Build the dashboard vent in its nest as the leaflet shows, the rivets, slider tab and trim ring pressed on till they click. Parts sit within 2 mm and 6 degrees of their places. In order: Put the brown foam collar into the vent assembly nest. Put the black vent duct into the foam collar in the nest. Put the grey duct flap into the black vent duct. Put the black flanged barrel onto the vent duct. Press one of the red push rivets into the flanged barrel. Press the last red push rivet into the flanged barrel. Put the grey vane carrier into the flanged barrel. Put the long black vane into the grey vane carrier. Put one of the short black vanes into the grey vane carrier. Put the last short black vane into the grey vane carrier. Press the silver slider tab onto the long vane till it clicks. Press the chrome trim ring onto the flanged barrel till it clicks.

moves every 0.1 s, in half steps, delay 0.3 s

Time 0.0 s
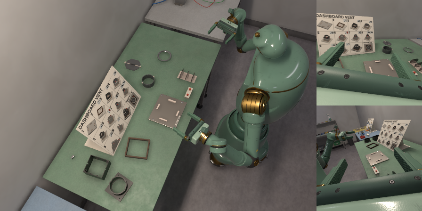C561 R576779516434508425425497566110e637843555 L518792390423507564564512576110e611840354

hold
L483502490498496496500
L453506477496490491460
L431518466495484487460
L423532461493480483460
L424544459492478482483
L426552460494478481500
R502498499 L429558461495478483500
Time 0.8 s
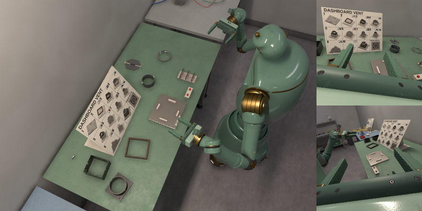C561 R576779516434508425425497566110e637843555 L505796384418517555557510581062e604835349

L429564461495478483500
L432566462494478481500
L434566463496476480500
L439570465497476482500
L442574466497478482500e461498510
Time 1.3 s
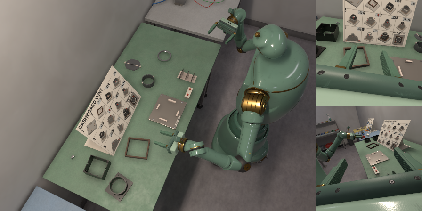C561 R576779516434508425425497566110e637843555 L485813373414534537542506591055e595829346

L445576469498478481500e459500515
L451576471498478481500e460500517
L459570474499480483500
L467558479501482487500
L481536486501488493500
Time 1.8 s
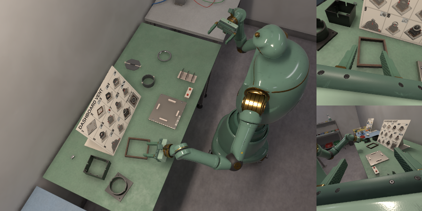C561 R576779516434508425425497566110e637843555 L468835364416552518521501598055e584828348

L494516496
hold
hold
L496500500499500498479
L475506502499498498500
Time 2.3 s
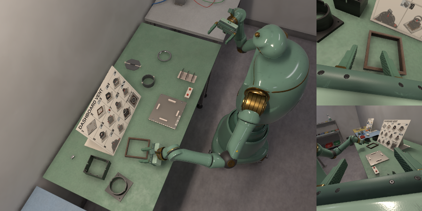C561 R576779516434508425425497566110e637843555 L464842362418555512515500599055e579829351

L454512504
L454516504500498500500
L467516503
L484520503
L496524502
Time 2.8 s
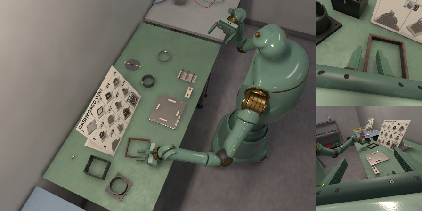C561 R576779516434508425425497566110e637843555 L455845363418556511514500599034e572827354

L500516500
L500506500
hold
L500498500500500500466
hold
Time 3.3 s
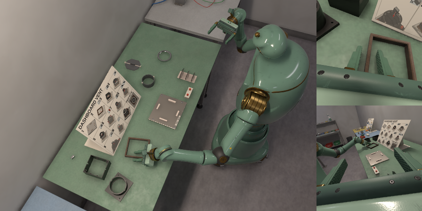C561 R576779516434508425425497566110e637843555 L454849363418556511513500599034e571829357

hold
hold
L502496499
L502484499
L502470499
L500456500
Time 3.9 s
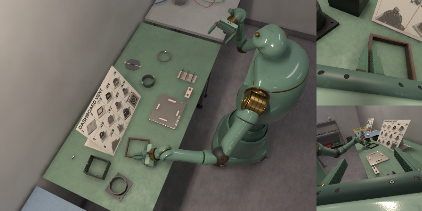C561 R576779516434508425425497566110e637843555 L454849363418556511513500599007e570828357

L501450502
L501468502
L502488499
hold
hold
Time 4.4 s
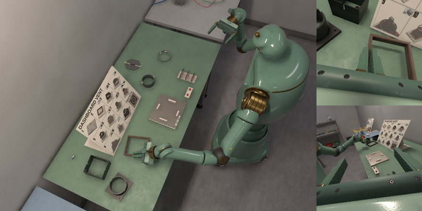C561 R576779516434508425425497566110e637843555 L454840363418556511513500599007e569824354

L503464507500514500500
L504430516500526500500e488460477
L507412521500534500500e481448476
L510410524500536500500e480444478
L513408529500536500500e479442481
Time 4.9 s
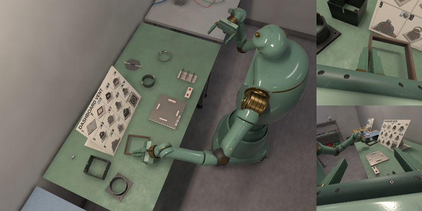C561 R576779516434508425425497566110e637843555 L454832365419556519523500597007e568820351

L514410533500536500500e477442486
L518414542502538499500e475446493
L521418550502538499500e476450499
L526432561500536500500e476460504
L530444570500536500500e478472509
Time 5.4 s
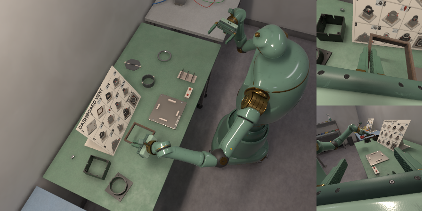C561 R576779516434508425425497566110e637843555 L457810372429557542551500586007e562805347

L534460579500538500500
L536474585503538501500
L537486586503536501500
L538494588500536500500
L539498588500536500500
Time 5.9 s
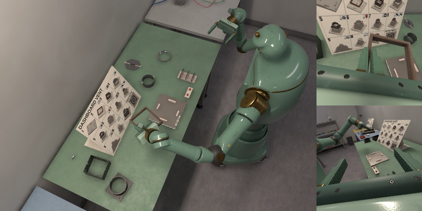C561 R576779516434508425425497566110e637843555 L466794393449556565579500561007e557798349

L539504588502538499500
L538514584502536499500e474516535
L536524580500536500500e476522536
L534540575500536500500
L532554565500536500500
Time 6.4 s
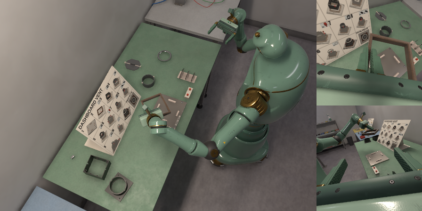C561 R576779516434508425425497566110e637843555 L476795417475556579595500531007e551800356

L528566551502536499500
L524576542500536500500
L520582533500534500500
L517586525500534500500
L516588517500536500500
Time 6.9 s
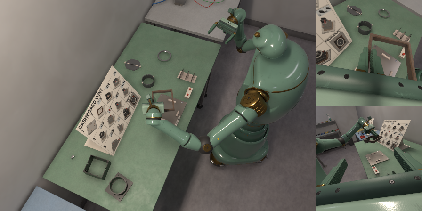C561 R576779516434508425425497566110e637843555 L483809433500556583600500500007e546806365

L514586513500534500500
L510574509498528501500
L507556506498522501500
L505530502498512501500
hold
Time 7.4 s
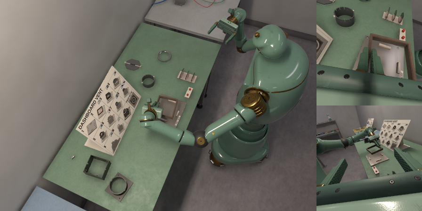C561 R576779516434508425425497566110e637843555 L488833439527555579595500468007e542808376

hold
L499498498500500500500
L500500500
hold
L503500501
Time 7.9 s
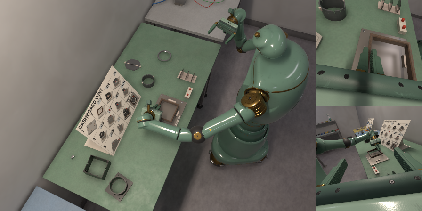C561 R576779516434508425425497566110e637843555 L489839439533556576592500461007e540808378

L508504514
L514512527
L513516525503502501500
L509516516
L503514507
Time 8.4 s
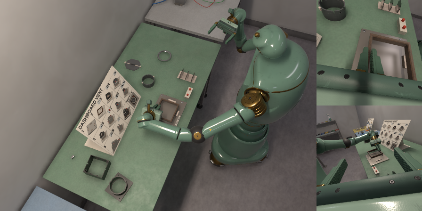C561 R576779516434508425425497566110e637843555 L490840441533556576592500460007e541810379

L501514502
L502516499
L502514499
L500508500
L500502500
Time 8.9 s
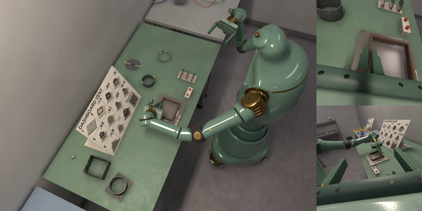C561 R576779516434508425425497566110e637843555 L491844444533555576591501460007e542812380

hold
hold
L500500500500500500515
hold
hold
L502498499
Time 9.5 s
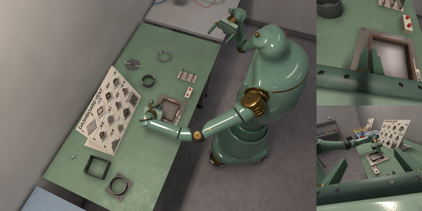C561 R576779516434508425425497566110e637843555 L491846444534556576592500460007e541812381

hold
hold
hold
hold
hold
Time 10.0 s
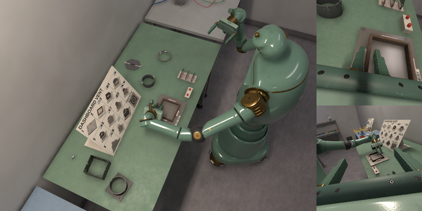C561 R576779516434508425425497566110e637843555 L491846444534556576591500460022e542812380

hold
L502498499
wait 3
R513506529506508493500 L500468500
R524514557512514488500 L500438500e499486492
R532526571517518484500 L503426501
R534538575517520480500 L503434501
R531546574517520478500e576486531 L502460499
R531552572515520478500e576490520
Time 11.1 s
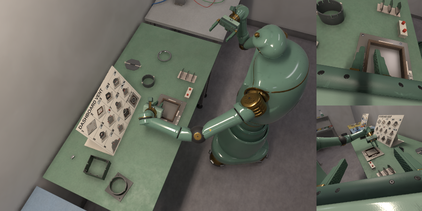C561 R582783528428521434432498573110e645840563 L491833444533556576592500460022e541809379

R530558570515520478500e581490516 L500498500
R529562568515522478500e580488509 L500498500
R530564565514522477500e579488501
R530566561514520477500e572488495
R524560551510518478500e558492493
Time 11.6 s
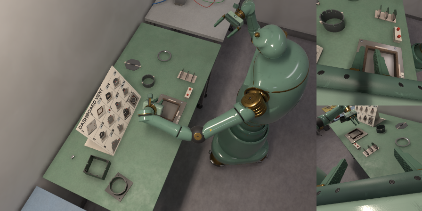C561 R589796546423541451446499584110e667837568 L491830444534555576592500460022e540808378

R516550539508514483500
R511528521504508490500
R505508507
hold
hold
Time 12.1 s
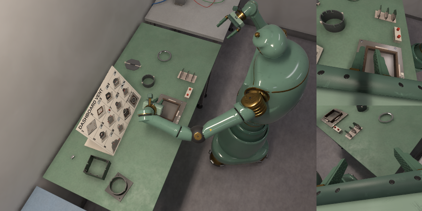C561 R595810558425557465458500591110e681835566 L491830444534555576591500460022e540807378

hold
B502505504
B507515510
B511525517
B514534523
B518542529
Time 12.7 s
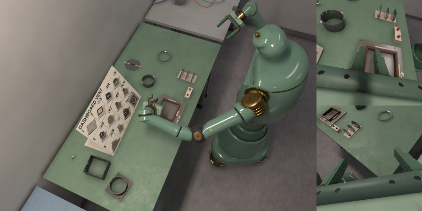C561 R592810556426557465457500590110e677835564 L490830441532556576592500461022e539807374

B521548533
B523554536
B524558539
B524559540
B524558539
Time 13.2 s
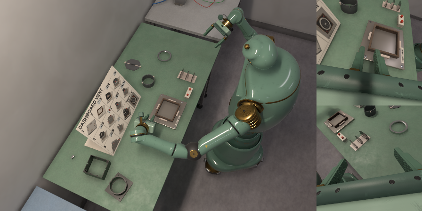C561 R561811530431557456447500585110e645835548 L472830404524556580596500472022e530807344

B523555538
B521550535
B518544530
B515536524
B512528519
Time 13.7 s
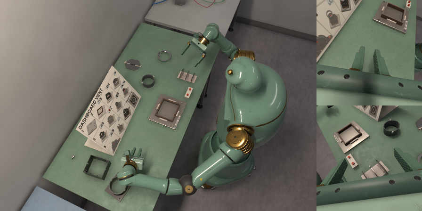C561 R526810492438558447435500576110e607835523 L457830354512555582599500486022e523807304

B508517512
B503507505
hold
hold
hold
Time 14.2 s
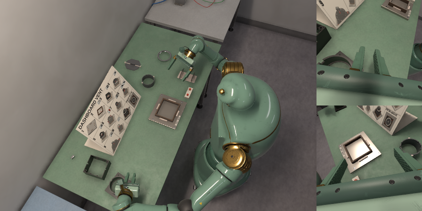C561 R514810474441558443431500572110e593835511 L453831333507555583600500492022e522807287

hold
L508488508504486500500
L513476514511472500540
L516472513513466501540
L514472513512466502540
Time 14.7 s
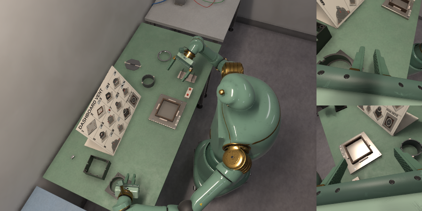C561 R514810475441558443431500572110e593835511 L453830334505555583600500493022e524809286

L514474518512466502540
L514474518512466503540
L512474519512466503517
L511476521512468503500e543540503
L508480525510468504500e538542512
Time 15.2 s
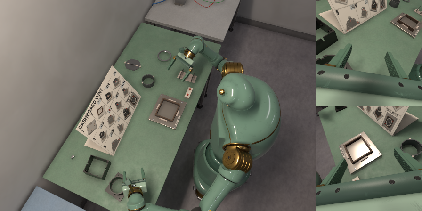C561 R514810475441558443431500572110e593835511 L457823338477546586597500525103e540820280

L503482527510466504500
L493484529509466505500
L481488528509466505500
L466492523507466506500
L458496518507466506500
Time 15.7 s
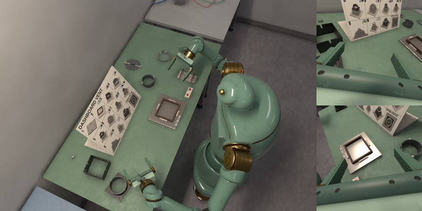C561 R514810475441558443431500572110e593835511 L459817344449537578583500555110e549830282

L448498511504466505500
L439500504502464504500
L429506498500464500500
L421512494498466496500
L416524492496468491500
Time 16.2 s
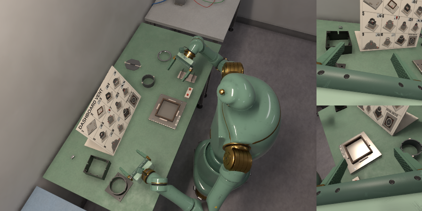C561 R514810475441558443431500572110e593835511 L446816349422530556558500581110e545837293

L414536491494474485500e440458506
L416548486491480480500e436438484
L421558473490484476500e441448505
L436558477492490475500
L452550485493494479500
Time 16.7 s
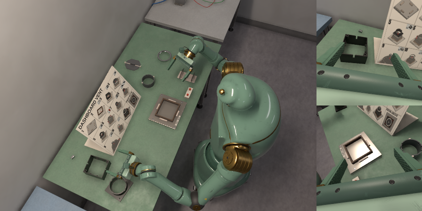C561 R514810475441558443431500572110e593835511 L423824348414540533536500593110e529831300

L474534489494496485500e475478508
hold
hold
hold
hold
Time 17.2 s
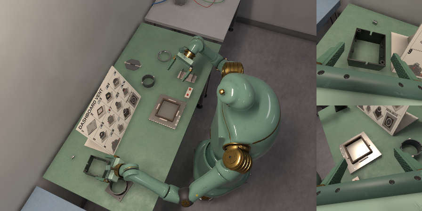C561 R514811475441558443431500572110e593835511 L412834344420554526530500595110e521824304

hold
L499500498
L499500498
hold
hold
L472504512e480482515
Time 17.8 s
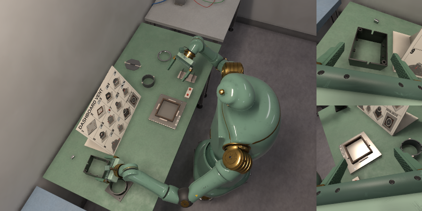C561 R514810475441558443431500572110e593835511 L412834344420554525530500595110e521824304

L445508524e461468536
L445508524500502500500e462470542
L462510518e473476533
L480514509e487484514
L494522502e497498503
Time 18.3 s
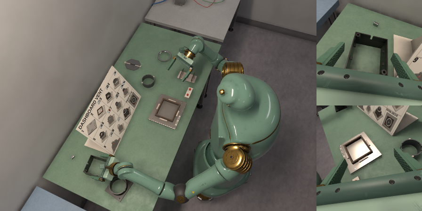C561 R514810475441558443431500572110e593835511 L402837348420554526531500595110e514819310

L500528500
L500526500
L502516499
hold
hold
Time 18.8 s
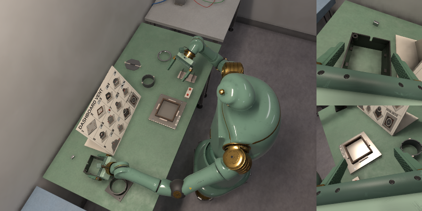C561 R514810475441558443431500572110e593835511 L400843349420554526531500595110e513818313

L500498500500500500471
hold
hold
hold
L502496499
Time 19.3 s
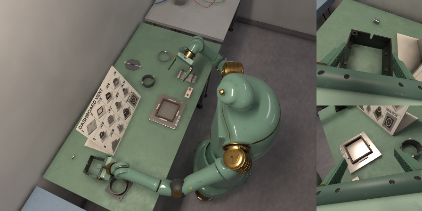C561 R514810475441558443431500572110e593835511 L400843349420554526531500595100e513819313

L502484499
L500470500
L500456500
L502450499
L502466499
L502488499
hold
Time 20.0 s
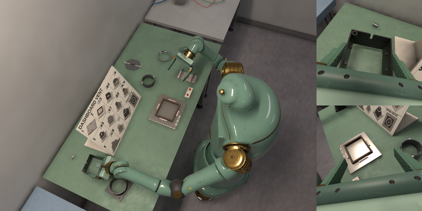C561 R514810475441558443431500572110e593835511 L400835349420554526531500595100e512815311

hold
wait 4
L503496501
hold
L500498500
hold
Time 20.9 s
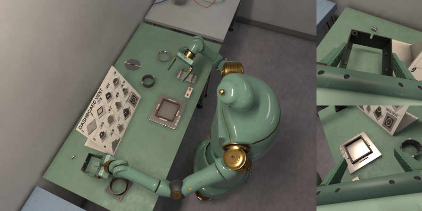C561 R514810475441558443431500572110e593835511 L400833349420554526531500595100e512815311

L502488499
L502470499
L502456499
L500452500e493472488
L500464500e493474488
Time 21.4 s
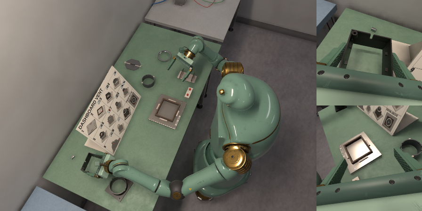C561 R514810475441558443431500572110e593835511 L400830349420554526531500595100e511814310

L502482499e497486493
Le501496497
hold
hold
B496502500
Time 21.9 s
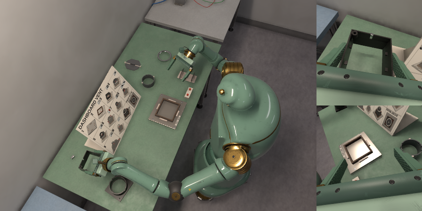C561 R514810475441558443431500572110e593835511 L400823349420554526531500595100e510809308

B485507501
B473512502
B467514502
B470512501
B481508500
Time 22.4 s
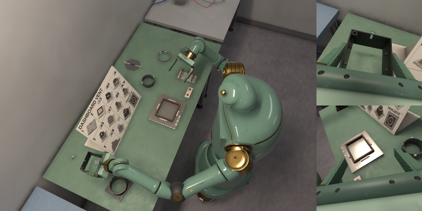C561 R522810470441558443430500572110e599835507 L408823343420554526531500595100e516809305

hold
hold
hold
hold
hold
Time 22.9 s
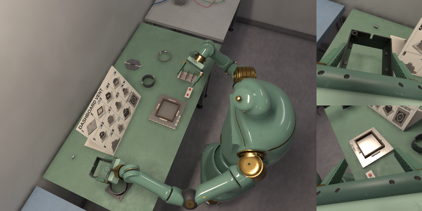C561 R528811467441558443430500572110e607835503 L414823340420554526531500595100e525809300

hold
hold
hold
hold
L519474520500514500500
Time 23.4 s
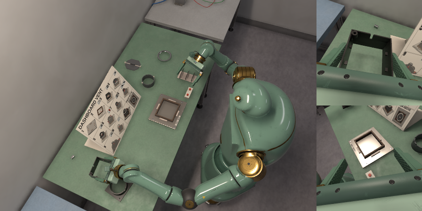C561 R528810467441558443430500572110e607835503 L415823340420554526531500595100e525809300

L539452544500528500500
L554450560500536500500
L562462569500538500500
L566472574500538500500
L568480578500540500500
L570486579500540500500
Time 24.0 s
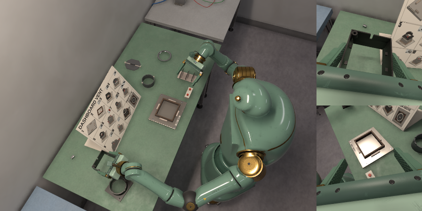C561 R528810467441557443430500572110e607835503 L424815350427554542549500587100e526807296

L573492580502538499500
L575494579502538499500
L574496577500540500500
L574498577500540500500
L574498577500540500500
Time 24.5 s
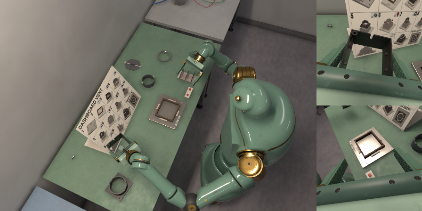C561 R528810467441558443430500572110e607835503 L444811373448554566579500562100e526807295

L574500577500538500500
L576500576500538500500e491510534
L575502574501538497500
L575504574501540497500
L574508571500538500500
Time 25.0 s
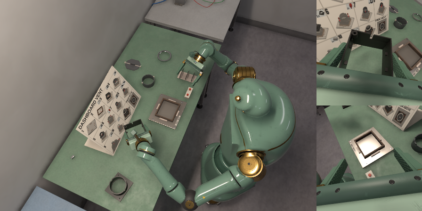C561 R528810467441558443430500572110e607835503 L464811394475554580596501530100e524809301

L573514569501538502500
L570522568500538500500
L567532565500538500500
L564544558500536500500
L556554550500536500500
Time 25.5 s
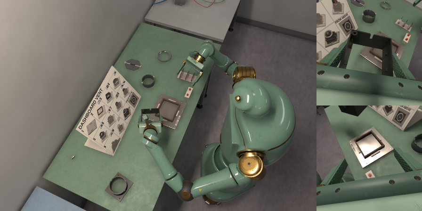C561 R528810467441558443430500572110e607835503 L484815414506554584600500493100e522810313

L542558537500532500500
L529554522500526500500
L517532508500514500500
L505510502500504500500
hold
